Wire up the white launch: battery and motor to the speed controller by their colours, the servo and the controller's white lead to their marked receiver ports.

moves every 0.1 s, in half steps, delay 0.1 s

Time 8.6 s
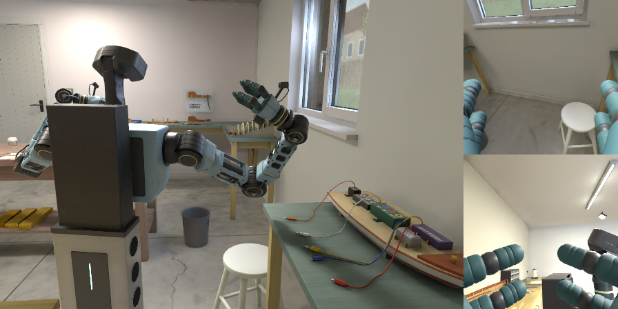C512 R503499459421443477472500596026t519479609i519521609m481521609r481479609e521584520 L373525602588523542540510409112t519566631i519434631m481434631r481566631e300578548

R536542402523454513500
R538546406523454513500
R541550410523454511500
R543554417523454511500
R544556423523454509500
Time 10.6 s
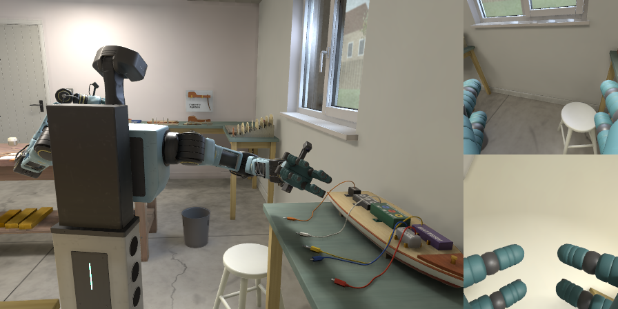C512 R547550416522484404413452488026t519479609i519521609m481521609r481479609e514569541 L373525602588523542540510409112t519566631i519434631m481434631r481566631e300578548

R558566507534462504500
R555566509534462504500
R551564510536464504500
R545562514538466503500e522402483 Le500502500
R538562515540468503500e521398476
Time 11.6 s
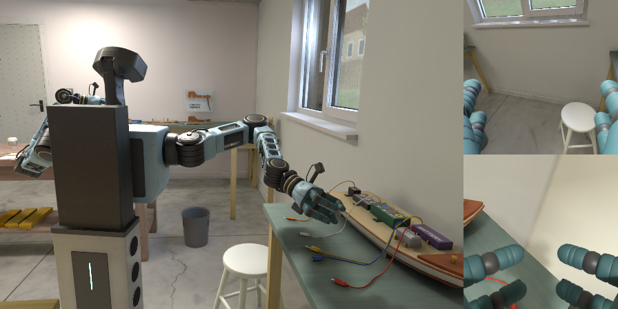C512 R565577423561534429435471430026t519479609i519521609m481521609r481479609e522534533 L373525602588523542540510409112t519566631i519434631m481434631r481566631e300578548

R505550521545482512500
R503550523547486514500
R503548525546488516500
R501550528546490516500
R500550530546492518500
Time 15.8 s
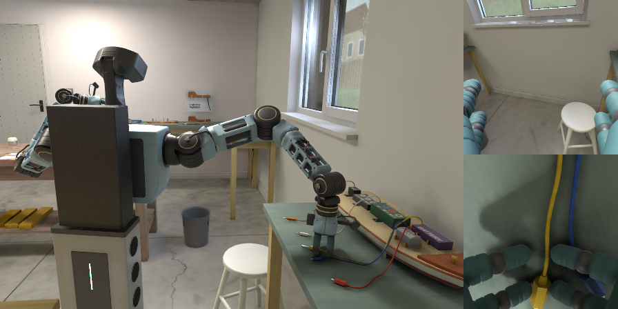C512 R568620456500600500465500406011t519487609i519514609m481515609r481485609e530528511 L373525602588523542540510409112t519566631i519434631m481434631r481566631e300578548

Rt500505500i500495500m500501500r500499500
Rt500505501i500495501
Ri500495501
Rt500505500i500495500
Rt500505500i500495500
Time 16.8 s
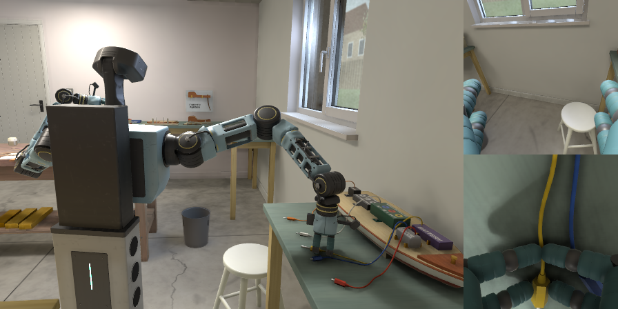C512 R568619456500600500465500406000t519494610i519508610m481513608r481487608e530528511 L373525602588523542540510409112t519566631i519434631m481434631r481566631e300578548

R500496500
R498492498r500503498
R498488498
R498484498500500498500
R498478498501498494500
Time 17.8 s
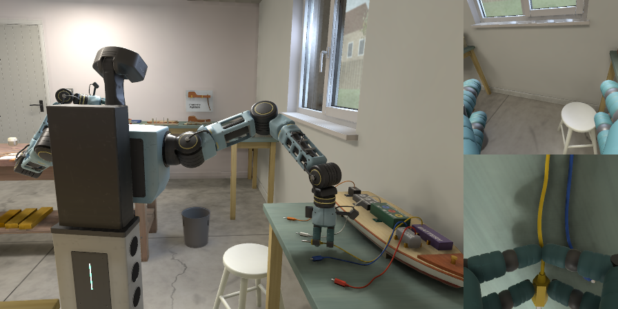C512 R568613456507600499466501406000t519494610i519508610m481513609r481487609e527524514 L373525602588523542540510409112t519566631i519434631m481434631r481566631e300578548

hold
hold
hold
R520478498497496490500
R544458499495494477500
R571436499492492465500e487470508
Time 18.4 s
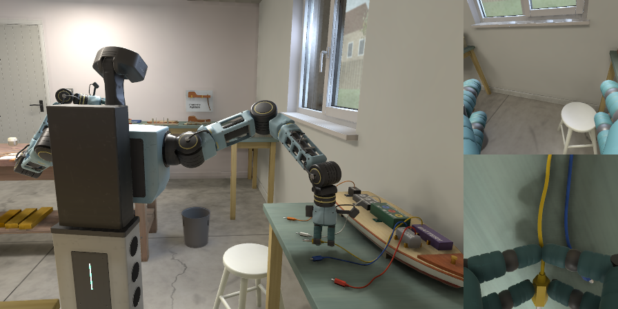C512 R571610456512599498468502405000t519494610i519508610m481513609r481487609e527523515 L373525602588523542540510409112t519566631i519434631m481434631r481566631e300578548

R583424498491492459500e485466508
R591418499490492454500e483466506
R593418499490490452500e483470504
R592420503490490452500e484472502
R590422505490490452500
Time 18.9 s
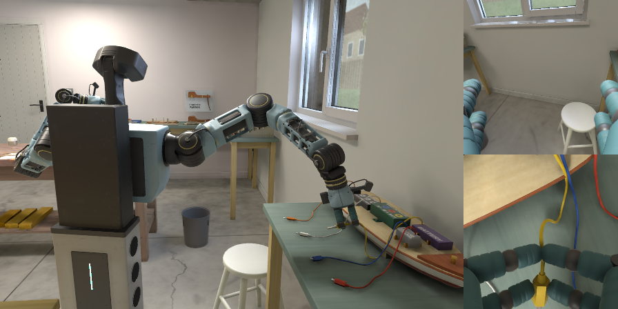C512 R590594456542591493475504403000t519494610i519508610m481513609r481487609e524517516 L373525602588523542540510409112t519566631i519434631m481434631r481566631e300578548

R588428507490490452500
R584432506490490452500
R581440510488490450500
R577446512488490450500
R573454515488490450500
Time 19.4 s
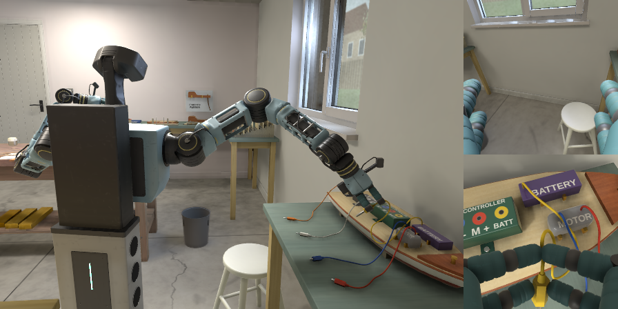C512 R609580458570571491483504401000t519494610i519508610m481513609r481487609e522514515 L373525602588523542540510409112t519566631i519434631m481434631r481566631e300578548

R569460515490490452500
R562468518490490452500
R558476517490490452500
R554484521490490450500
R548492522490490450500
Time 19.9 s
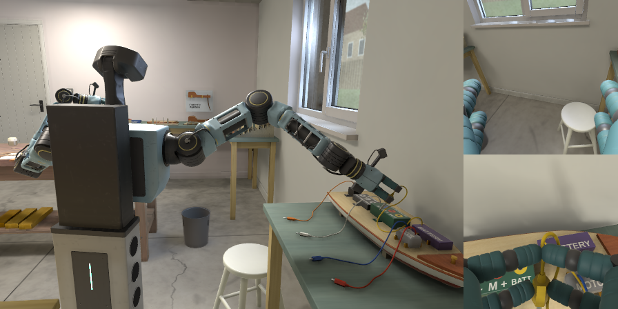C512 R623573463590543493492501400000t519494610i519508610m481513609r481487609e524517515 L373525602588523542540510409112t519566631i519434631m481434631r481566631e300578548

R541498523490490452500
R534504522490490454500
R526506521491492459500
R520506519493494463500
R512506514494496471500
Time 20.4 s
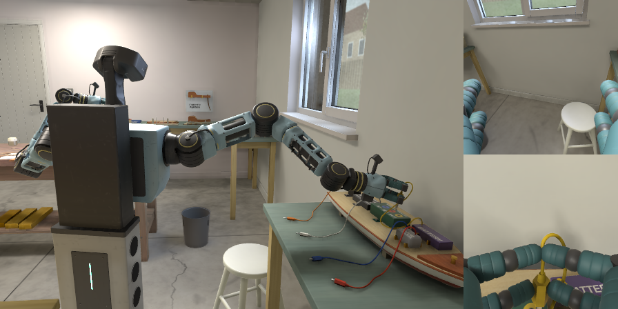C512 R631573468599513497498496400000t519494610i519508610m481513609r481487609e528528515 L373525602588523542540510409112t519566631i519434631m481434631r481566631e300578548

R509506509495496477500
hold
hold
R498498500
hold
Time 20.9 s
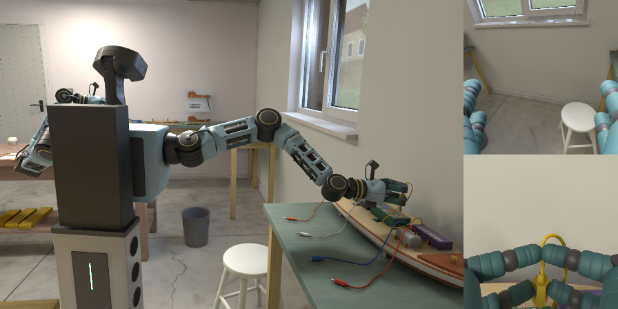C512 R632574470600503499499494400000t519494610i519508610m481513609r481487609e530531514 L373525602588523542540510409112t519566631i519434631m481434631r481566631e300578548

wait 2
R498508500
R496516500
R496522500
R498524500
R498522500
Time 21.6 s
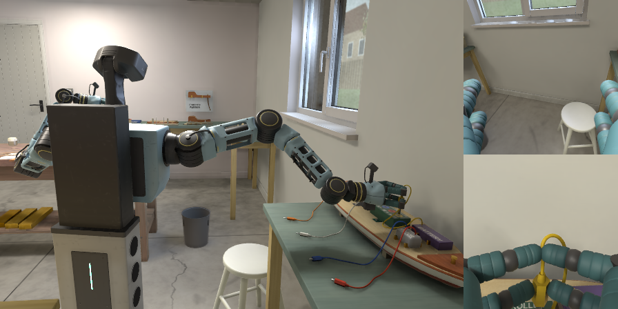C512 R632577470600503498499494400000t519494610i519508610m481513609r481487609e530532513 L373525602588523542540510409112t519566631i519434631m481434631r481566631e300578548

R498520500
R498514498
R498508498
R498506498
hold
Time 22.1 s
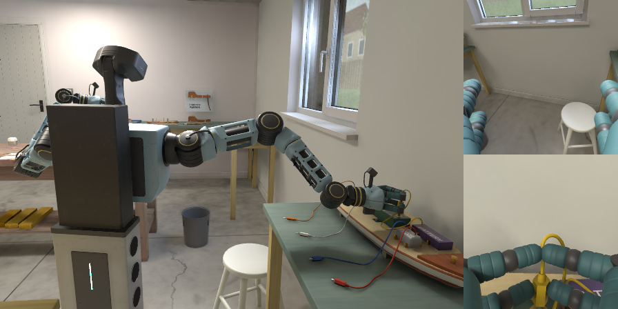C512 R632580470600503499499494400000t519494610i519508610m481513609r481487609e531534512 L373525602588523542540510409112t519566631i519434631m481434631r481566631e300578548

R500506498
R500506498
R500508498
hold
R500508498
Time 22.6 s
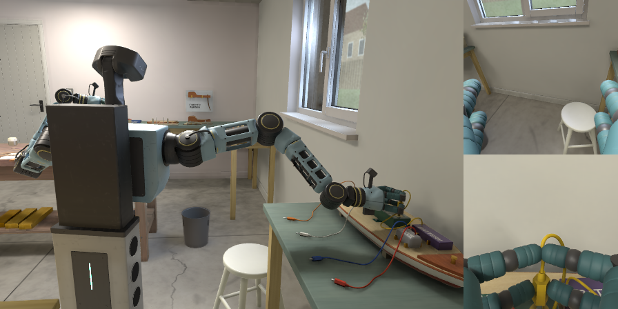C512 R632580470600503499499494400000t519494610i519508610m481513609r481487608e531534512 L373525602588523542540510409112t519566631i519434631m481434631r481566631e300578548

R500508496
R500510496
hold
R498506498
Rm500497498
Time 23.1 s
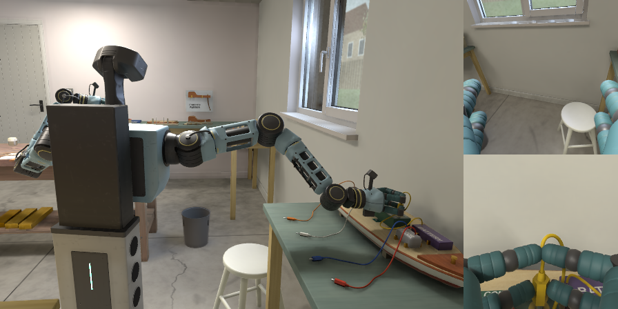C512 R632582470600503499499494400000t519494610i519508610m481513609r481487608e531535511 L373525602588523542540510409112t519566631i519434631m481434631r481566631e300578548

R500506498
hold
hold
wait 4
R498504498t500502498i500495497m500498498
R498502498t500497499i500501498m500500499r500500499
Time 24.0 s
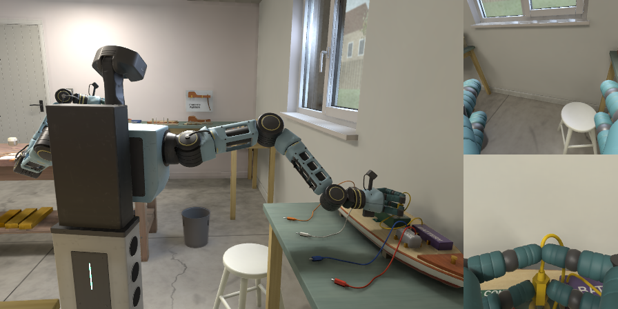C512 R632582470600503499499493400000t519494610i519508610m481513609r481487608e532535511 L373525602588523542540510409112t519566631i519434631m481434631r481566631e300578548

R498500498t500491499i500507499m500503500r500497500
R500498498t500490500i500509500m500503501r500497501
R498488498504500499500t500492500i500508500m500503501r500497501
R496478498508500499500i500504500
R494470497510500497500t500499500m500501500
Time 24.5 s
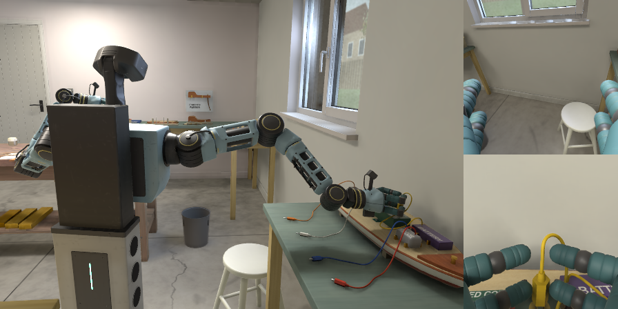C512 R632581470600503499499495400017t519483609i519516609m481516609r481484609e531534512 L373525602588523542540510409112t519566631i519434631m481434631r481566631e300578548

R496468498510500497500e494480503
R498476498
hold
R498496498502500500500
Rt500505500i500495500m500495500r500505500
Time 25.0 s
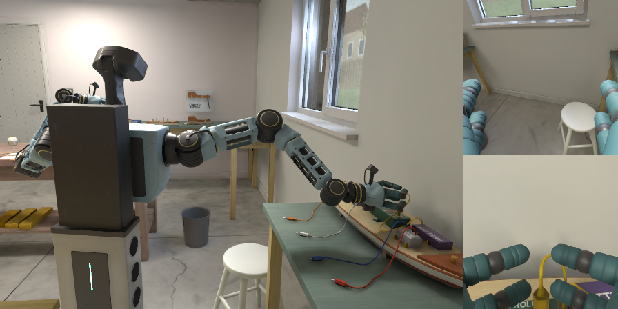C512 R632577470600503499499500400017t519483609i519516609m481516609r481484609e531532512 L373525602588523542540510409112t519566631i519434631m481434631r481566631e300578548

hold
Rt500505500i500495500m500495500r500505500
Rt500505500i500495500m500495500r500505500
Rt500505500i500495500m500495500r500505500
Rt500505500i500495500m500495500r500505500
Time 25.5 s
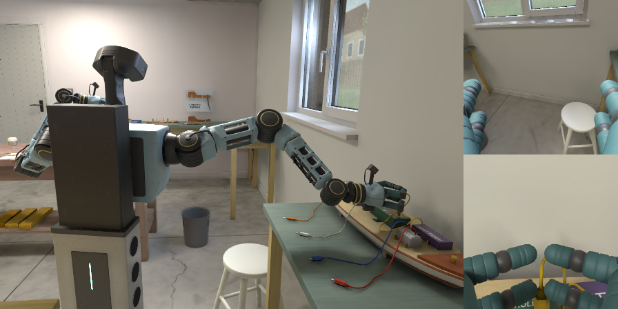C512 R632577470600503499499500400002t519491609i519509609m481509609r481491609e531531512 L373525602588523542540510409112t519566631i519434631m481434631r481566631e300578548

Rt500505500i500495500m500495500r500505500
R496506498t500501499i500498499m500498499r500502499
R498512498t500503498i500495497m500495497r500505497
R498520498m500494496r500506496
R500524498r500505497
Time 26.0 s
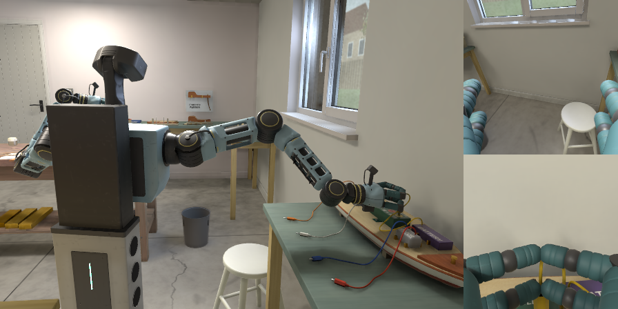C512 R631578470600502499499500400000t519494609i519506609m481507609r481493609e531532512 L373525602588523542540510409112t519566631i519434631m481434631r481566631e300578548

R502530498
R504536497t500503498
R507540495i500495497m500494496r500505497
R508536497t500504497i500494496r500506496
R506528497m500493495
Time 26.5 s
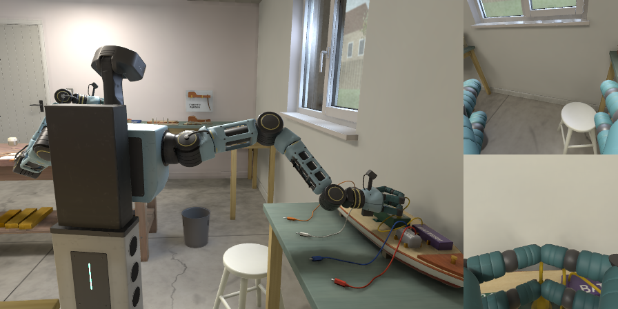C512 R631581470600502499499500400000t519494609i519506609m481507609r481493609e532534510 L372525602588523542540510409112t519566631i519434631m481434631r481566631e300578548

Ri500493495m500492495r500507495
Rt500505497m500492494
Ri500492494m500491493r500508494
Rt500505496r500509494
Rt500505496i500491493m500490493r500509493
R506518497m500490492
R502504496500500500500
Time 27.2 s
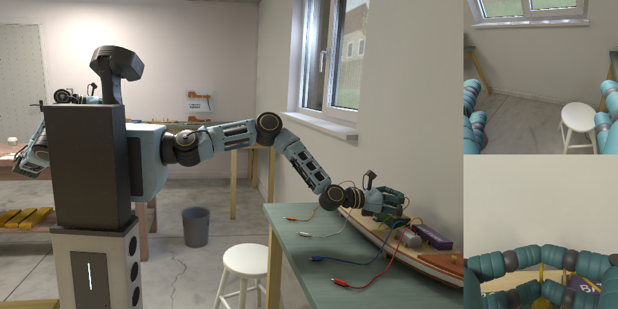C512 R631581470600502499499500400000t519495608i519506609m481507609r481493609e532535510 L371525602588522542540510409112t519566631i519434631m481434631r481566631e300578548

R500492498
R498484498
R496482500
R496482500500500496500m500490493
hold
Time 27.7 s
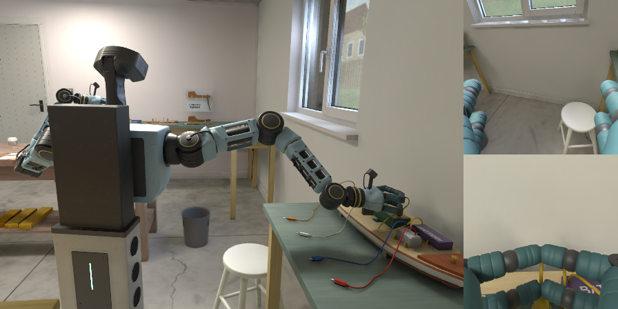C512 R631580470600503499499500400000t519495608i519506609m481506609r481494608e531533512 L374525602588523542540510409112t519566631i519434631m481434631r481566631e300578548

hold
hold
R498512498
R500524498
R500526498
